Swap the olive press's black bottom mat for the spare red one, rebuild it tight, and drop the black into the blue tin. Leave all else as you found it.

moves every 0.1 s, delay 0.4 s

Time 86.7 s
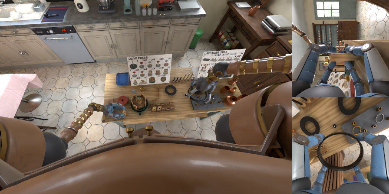C565 R602684342500600500537500407140t500421679i579500679m500580679r420500679e659543290 L446722312599502483487571431059t500539678i538501677m499461678r461499678e373658241

L487497501
L485495501
L487496501
L491497501
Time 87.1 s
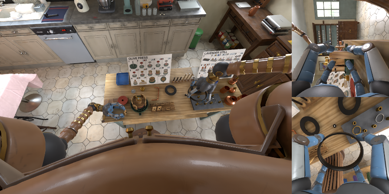C565 R602684342500600500537500407140t500421679i579500679m500580679r420500679e659543290 L445722312599502483487571431061t500541678i541500679m500460678r459500678e373657241

hold
hold
hold
hold
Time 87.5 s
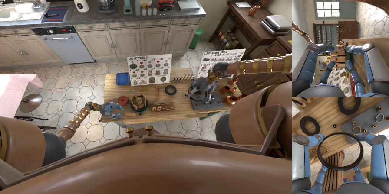C565 R602684342500600500537500407140t500421679i579500679m500580679r420500679e659543290 L440720313599502483487571431061t500541678i541500679m500460678r459500678e372656241

L500500498501499504500i498500499
L501500498502499508500t500497499i494500498m500505499r505500499
L502499498502500512500t500499500i499500500m500500501r501500500e483488489
L503499499502500516500t500498499i496500499m500503499r503500499
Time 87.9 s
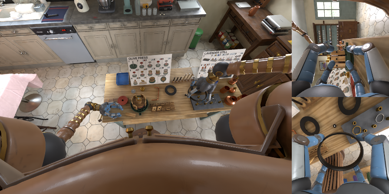C565 R602684342500600500537500407140t500421679i579500679m500580679r420500679e659543290 L439720313599502483487571431061t500541678i541500679m500460678r459500678e371656242

L503499499503500518500t500501501i502500501m500498501r499500501
L503499499503500518500
L503499499503500517500
L503500498503500517500
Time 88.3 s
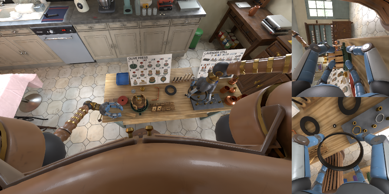C565 R602683342500600500537500407140t500421679i579500679m500580679r420500679e659543290 L440720313597517484477570433058t500539678i538500678m500461678r461500678e367653238

L503500498503500518500
L504500498503500518500e481479504
L504499499503499517500e482479508
L504499498503499517500
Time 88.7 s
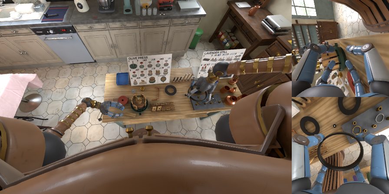C565 R602683342500600500537500407140t500421679i579500679m500580679r420500679e659543290 L442721313589543485458564436060t500540679i539500679m500460679r461500679e359646233

L504500498503500517500
L505500498503500517500
L505500499503500517500
L505501498503500518500
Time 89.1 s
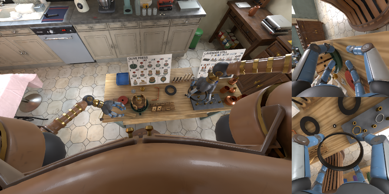C565 R602684342500600500537500407140t500421679i579500679m500580679r420500679e659543290 L443723313574566487442553438060t500540679i539500679m500460679r460500679e351637234

L504501498503500518500
L504501498504500517500
L505501499504500517500
L505502498503500518500
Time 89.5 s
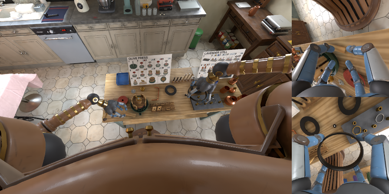C565 R602684342500600500537500407140t500421679i579500679m500580679r420500679e659543290 L445724313554584490430539440060t500540679i539500679m500460679r461500679e346631241

L505502498503500518500
L504503499503500518500
L503504498502500516500
L502506498502500514500
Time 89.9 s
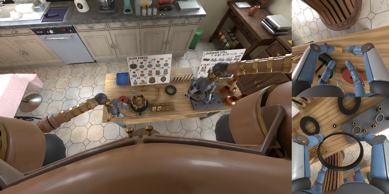C565 R602684342500600500537500407140t500421679i579500679m500580679r420500679e659543290 L446725313530595495422522442060t500540679i539500679m500460679r461500679e346631250

L501509498502500509500
L500513498501500504500
L499514498
L499514499
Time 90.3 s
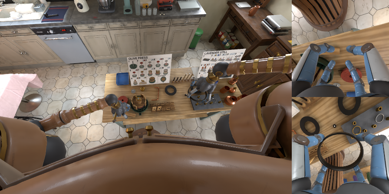C565 R602684342500600500537500407140t500421679i579500679m500580679r420500679e659543290 L446727313506600499419504442060t500540679i539500679m500460679r461500679e352635261

L499511499
L499508499
L500504499500500500500
Lt500497500i498500500m500503500r503500500
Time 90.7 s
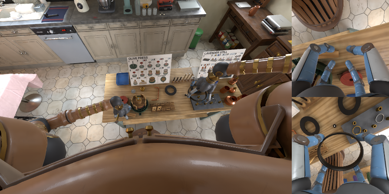C565 R602684342500600500537500407140t500421679i579500679m500580679r420500679e659543290 L447732312500600500419500442060t500540679i539500679m500460679r461500679e356639265

Lt500491500i492500500m500508500r509500500
Lt500493500i495500500m500505500r505500500
Lt500495498i493500498m500507498r507500498
Lt500492496i488500495m500513495r513500495
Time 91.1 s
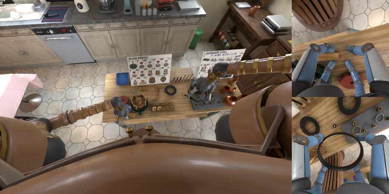C565 R602684342500600500537500407140t500421679i579500679m500580679r420500679e659543290 L447735313500600500419500442060t500540679i539500679m500461679r461500679e357640265

Lt500490496i485500494m500516494r515500494
Lm501513495
hold
hold
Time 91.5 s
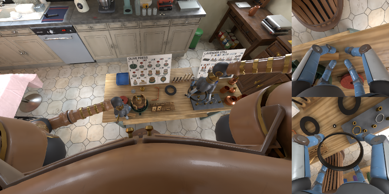C565 R602684342500600500537500407140t500421679i579500679m500580679r420500679e659543290 L447735313500600500419500442046t500532678i533501678m499467678r468500678e357640265

hold
hold
hold
hold
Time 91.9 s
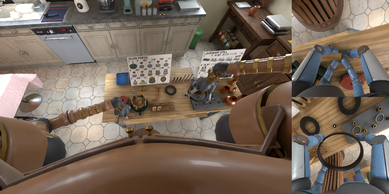C565 R602684342500600500537500407140t500421679i579500679m500580679r420500679e659543290 L447735313500600500419500442030t500523675i527505676m495474676r481500673e357640265

hold
hold
L498499499
hold
L499500499
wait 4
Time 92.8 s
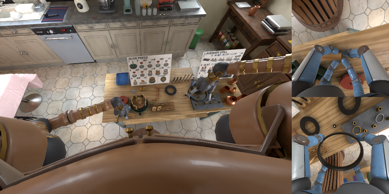C565 R602684342500600500537500407140t500421679i579500679m500580679r420500679e659543290 L446735313500600500419500442030t500523675i526505676m495474676r481500673e357639265

L496500500
L493499500
Ri466505495m500463496 L489499500
L486500500
L485500500
L485500501
